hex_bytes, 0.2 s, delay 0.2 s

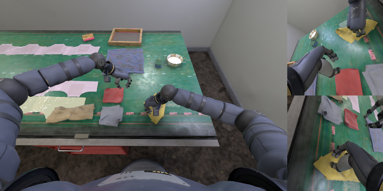R 55 630 318, 21 97 -11, -86 24 46, 19, tips 15 30 125, 24 64 125, 6 64 125, -10 40 67, -21 40 60. L -122 548 452, -8 100 -3, -92 -8 -37, 26, tips 15 -26 124, 24 -67 125, 6 -68 125, -10 -40 66, -21 -39 59. Base. Head 0 55. Camera 1500, 0 82 57, 100 0 0

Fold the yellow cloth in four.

7EC7AE814800800800CB2800800800800800800800800800800800800800800800800800800800800800BA0800800800800800800800800800800800800800800800800800800800800
